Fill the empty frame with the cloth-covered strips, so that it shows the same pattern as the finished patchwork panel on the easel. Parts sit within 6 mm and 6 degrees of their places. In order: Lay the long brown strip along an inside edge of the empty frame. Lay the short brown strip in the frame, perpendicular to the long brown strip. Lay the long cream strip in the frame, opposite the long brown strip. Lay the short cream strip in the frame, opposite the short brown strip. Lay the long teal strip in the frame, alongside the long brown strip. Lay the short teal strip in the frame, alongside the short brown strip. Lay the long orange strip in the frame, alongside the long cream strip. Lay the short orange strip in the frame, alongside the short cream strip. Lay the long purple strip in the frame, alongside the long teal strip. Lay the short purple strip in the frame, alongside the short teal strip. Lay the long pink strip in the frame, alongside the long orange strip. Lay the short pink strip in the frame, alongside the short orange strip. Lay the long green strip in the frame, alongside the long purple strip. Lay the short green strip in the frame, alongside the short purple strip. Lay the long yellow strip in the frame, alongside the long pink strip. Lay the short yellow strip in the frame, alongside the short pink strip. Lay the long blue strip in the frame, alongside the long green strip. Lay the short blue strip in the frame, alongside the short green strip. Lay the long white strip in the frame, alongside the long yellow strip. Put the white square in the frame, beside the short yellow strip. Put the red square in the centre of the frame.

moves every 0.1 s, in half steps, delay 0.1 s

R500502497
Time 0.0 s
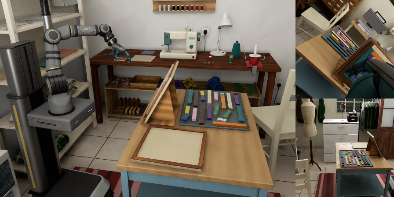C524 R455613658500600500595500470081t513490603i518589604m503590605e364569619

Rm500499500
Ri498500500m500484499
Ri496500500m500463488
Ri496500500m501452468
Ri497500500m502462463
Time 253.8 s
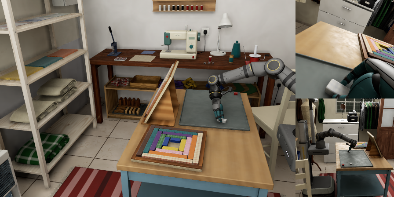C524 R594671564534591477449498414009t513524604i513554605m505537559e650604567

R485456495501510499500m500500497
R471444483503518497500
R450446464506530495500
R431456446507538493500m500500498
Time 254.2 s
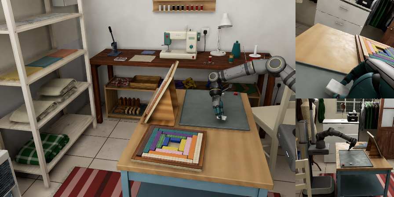C524 R592663562533591476443499417009t513524604i513554605m505537556e651598565

R418472435507544493500
R411484430507546493500
R408492427507548493500m500501498
R407498426506548492500
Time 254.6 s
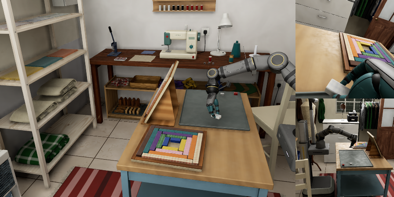C524 R582659553532591473428505431009t513524604i513554605m505537555e649594560

R405500427506548492500
R405502427506548492500
R405502427505548490500
R405500424503548492500
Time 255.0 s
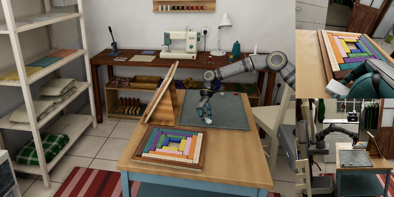C524 R566658539529590468411513455010t513524604i513554605m505538553e641591552

R404500426503550492500
R404500426503550492500
R404502426502548490500
R404504426502548490500
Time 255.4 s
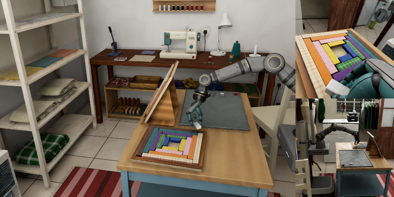C524 R551658526525590463404519481010t513524604i513554605m505538553e633592542

R402506424500548489500
R401508425499548490500
R406512429499546490500
R415516437499542493500
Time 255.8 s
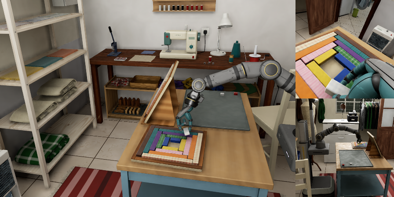C524 R539659515521588458403525503010t513524604i513554605m505538553e626596533

R431520452500532494500
R449522468500522497500
R465518483
R478512493500506500500
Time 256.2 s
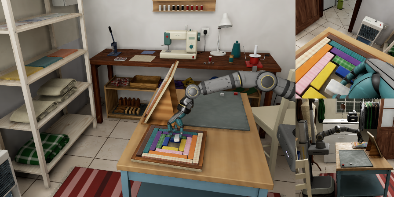C524 R528662506515587454407529523010t513524604i513554605m505538553e619606523

R483506499
hold
hold
hold
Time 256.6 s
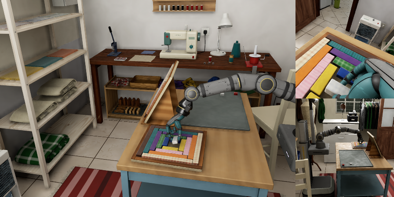C524 R527662505514587454407528525010t513524604i513554605m505538553e619606523

R487510501
R487518501500502497500
R489526500
R487528501
R487526501
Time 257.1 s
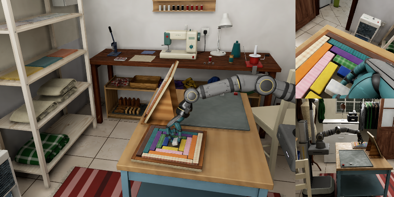C524 R527666505515587454408529526010t513524604i513554605m505538553e618608522

R487522501t501510497i501490497
Rt500503499i500497499
R489508502t500499500i500501500
Rt500499500i500501500
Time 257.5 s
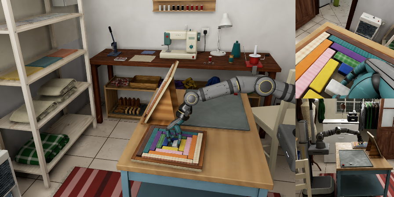C524 R527668505515587454408529526011t513523604i513555605m505538553e618609522

Rt500498500i500502500
Rt500498500i500502500
Rt500497500i500503500
Rt500497500
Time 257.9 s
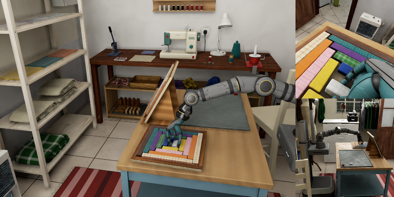C524 R527668505515587454408529526014t513522604i513558605m505538553e618609523

Rt500496500i500501500
hold
Rt500496500
R489498500
R492496500t500496501
R499496499
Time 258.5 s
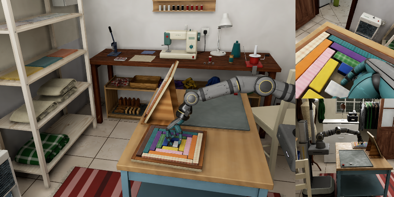C524 R527668505515587454408529526016t513519604i513559605m505538553e618608523

R506498497t500499501m500499502
R506498497t500501500i500501500m500500505
R506500497t500502500m500500505
R500502500m500500505
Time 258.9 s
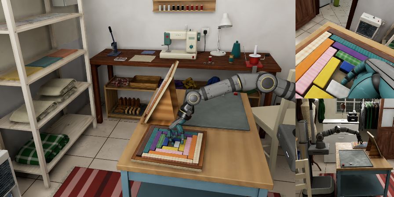C524 R529667504515587454408529526018t513517605i513559605m505537556e619605523

R496502501m500500502
Rm500500502
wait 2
Ri500498500m500500501
hold
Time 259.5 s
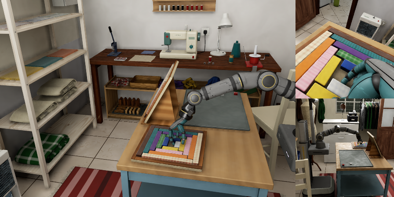C524 R530667504515587454408529526018t513519604i513561605m505537560e620603523

R493502501
Ri500497500
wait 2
R486502502i500496499
R481502504500498500500
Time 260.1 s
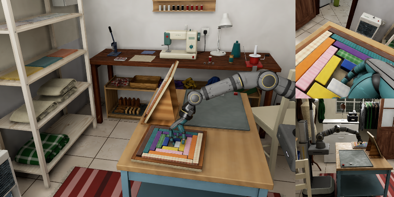C524 R530667504515587454408529526018t513519604i513561606m505537560e620603523

R481500504
R481492504
R486478505
R491466511i500501500
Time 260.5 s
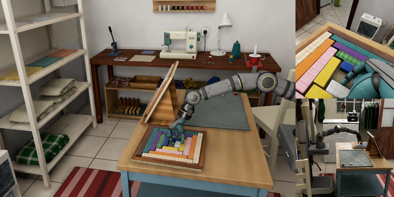C524 R529666505515588454408529525016t513519604i513558605m505537560e620604523

R509460533506498500500m500500501
R525460559511498500500
R543468588517496501500m500500502
R558480607517496501500
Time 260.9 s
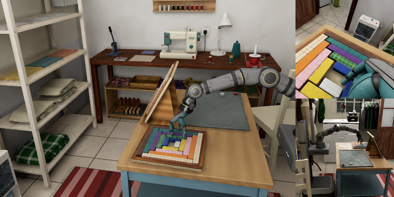C524 R532660510515589458407528525017t513519605i513560605m505537561e622600524

R566490619520496501500
R569496624520496501500
R569500624521494499500
R570502626521494499500
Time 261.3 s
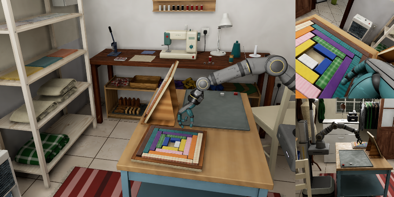C524 R544658529515594468406524526017t513519605i513560605m505537562e630588530

R570502626521494499500
R570500626521496502500e581442529
R569500624521496502500
R569502624521496502500
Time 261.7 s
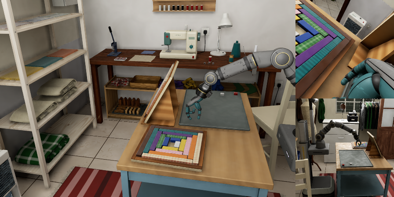C524 R556658549515597480405520526017t513519605i513560605m505537562e639582536

R569502624523494501500
R569502627523496501500
R570502626521496502500
R570502626521496502500
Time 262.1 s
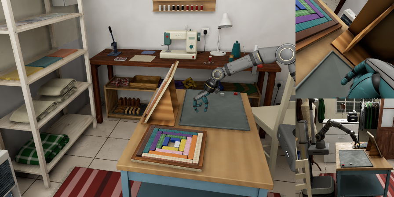C524 R568658570514599492405515526017t513519605i513560605m505537562e647578541

R570502626520494501500
R567502626521494502500
R569502624521496502500
R570502626521496502500
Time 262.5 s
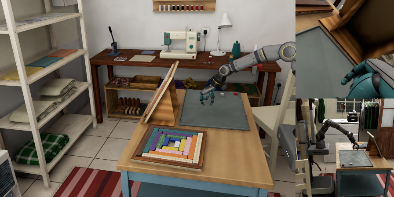C524 R580658590513599504404511524017t513519605i513560605m505537562e653577545

R572502627521496502500
R570502626521496502500
R570502626521496502500
R570504626521496502500
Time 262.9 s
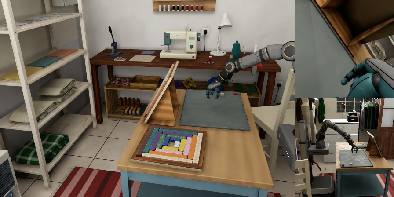C524 R592658610511598516403507523017t513519605i513560605m505537562e660578551

R572504627523496504500
R570506626521496505500
R570508626521496505500
R569512621520496504500
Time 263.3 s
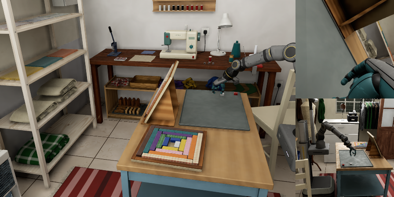C524 R605658630509596528402503521017t513519605i513560605m505537562e666582558

R562518611518496502500
R554524597517498503500
R538528571513498502500
R525530548510500502500
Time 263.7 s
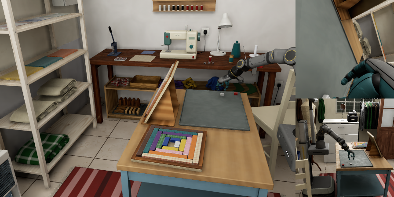C524 R615661648506593537402499519017t513519605i513560605m505537562e672590566

R510522526
R502514511503500500500
hold
hold
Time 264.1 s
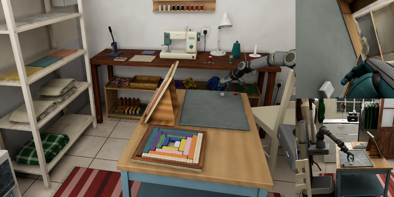C524 R617664652506591540402498519017t513519605i513560605m505537562e674594569

R497504503
hold
R496510504
R494522503
R493530504
R494534503
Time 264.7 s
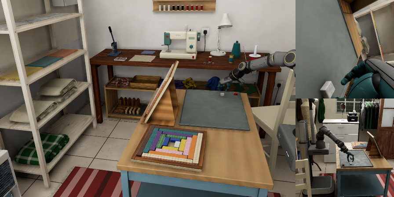C524 R617665652506591540402498519017t513519605i513560605m505537562e674594570

R496532504
R497528503
R497520503
hold
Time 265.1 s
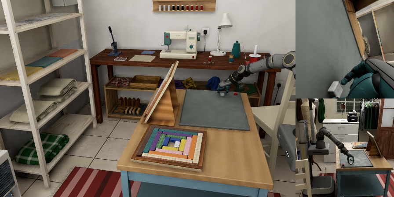C524 R617669652506591540402498519017t513519605i513560605m505537562e674596571

hold
hold
Rt500505500i500496500
hold
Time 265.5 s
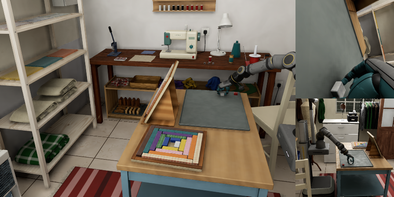C524 R617671652506591540402498519017t513519605i513560605m505537562e674597571

Rt500505500
Rt500504500i500496500
Rt500502500i500499500
Rt500506498i501494498m500500499
Rt501511497i502489497m500500497
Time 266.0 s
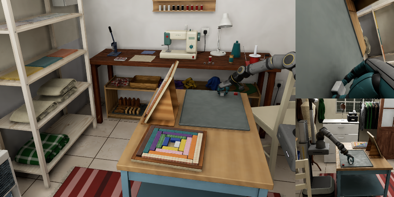C524 R617671652506591540402498519011t513523605i513557605m505537562e674597571

Rt501512496i502488496
R497496503t501513497i501488497m500500497
R497484503m500500497
R493468495501498501500
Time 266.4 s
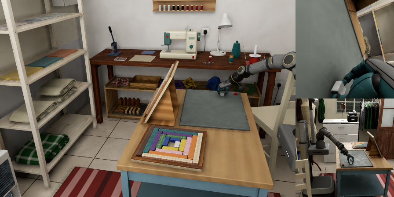C524 R617670652506591540402498519009t513524604i513555605m505537559e674597571

R485450484500492503500t501512496m500500497
R472444461501484504500
R453448432500476506500
R437464406500470506500i502487496m500500498
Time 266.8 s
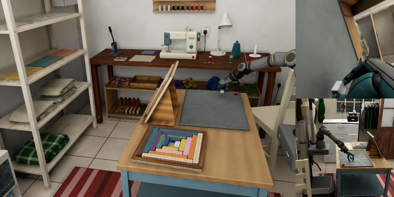C524 R616663649503591541401497515009t513525604i512556605m505537556e675593569

R429480391500468506500
R425492384498466507500
R424498382498464507500m500501498
R422502381498464507500
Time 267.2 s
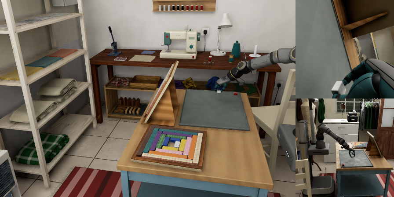C524 R604658630492591541400493496009t513525604i513555605m505537554e679586564

R422502381498464507500
R422504381498466507500
R422504381495466507500
R421504382495464507500
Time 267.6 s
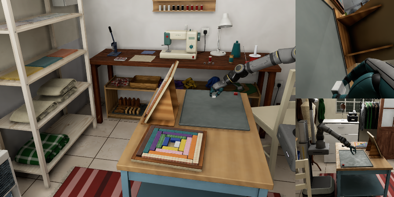C524 R593658613482591538403490479009t513525604i513555605m505538553e679585563

R421504382495464507500
R421504382495464507500
R421504382495466507500
R421504382495466507500
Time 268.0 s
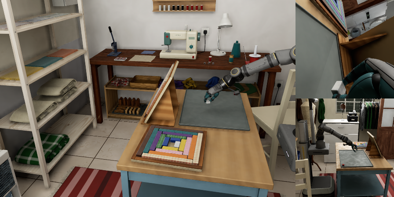C524 R580658594471590532409486460009t513525604i513555605m505538552e676586564

R422502381495466507500
R422502381495464507500
R421502382494464505500
R421504382494464505500
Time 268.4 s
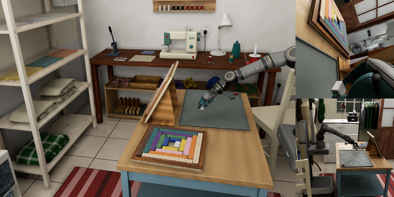C524 R568658574463590524419482444009t513525604i513555605m505538552e670589565

R421504382494466505500
R421502382494466505500
R421502382494466505500
R419502384494466505500
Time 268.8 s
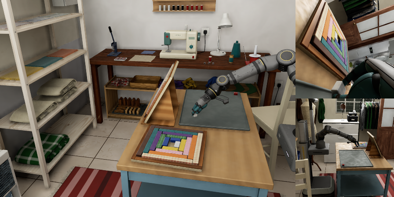C524 R555658555457589514432478430009t513525604i513555605m505538552e659594566

R419502384491466505500
R419502384491466505500
R419504384493466504500
R417506384493466504500
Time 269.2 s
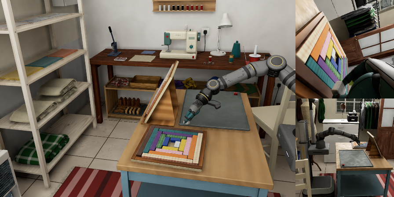C524 R543658535453588502447474419009t513525604i513555605m505538552e646601563

R417508384493466504500
R419510392493468504500t500512497
R427514404493472504500
R439518426496478504500
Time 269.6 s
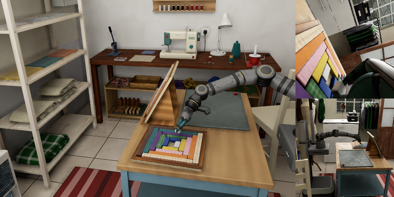C524 R530659516452587489464470412009t513525604i513555605m505538552e631610554

R455522449497484503500
R467520470497490503500
hold
R483508497
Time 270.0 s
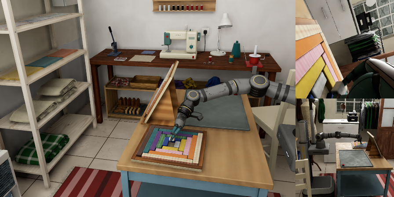C524 R524662505453586483475468409009t512524604i513555605m505538552e623619544

hold
hold
hold
R490510504
R490520504
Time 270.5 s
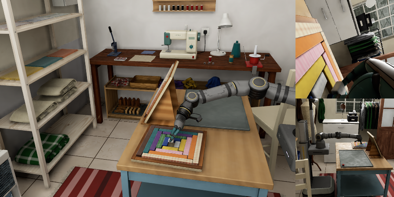C524 R523663504452586482475467409009t512524604i513555605m505538552e622620543

R490528504
R490530504
R490526504
R489522502501500499500t501509498i502491498
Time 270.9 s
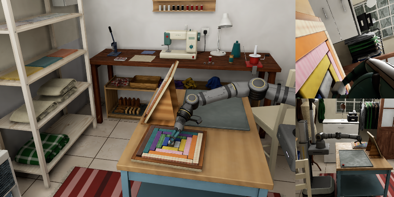C524 R523666505452586482475467409009t512524604i513555605m505538552e622622544

Rt500503499i500497499
Rt500499500i500501500
Rt500499500i500501500
Rt500498500i500501500
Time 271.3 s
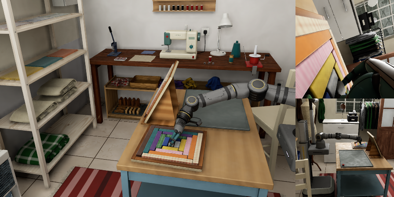C524 R523668505453586482475468409011t512524604i512557605m505538552e622623543

Rt500497500i500502500
Rt501496500i500502500
Rt501495501
Rt501495501
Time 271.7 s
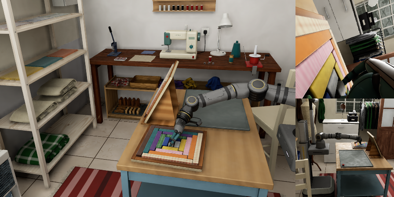C524 R523668505453586482475468409012t512524604i512559605m505538552e622623543

R489498502t501494501i500499500
R487496501t501494501
R485494492t501494501
R484496485
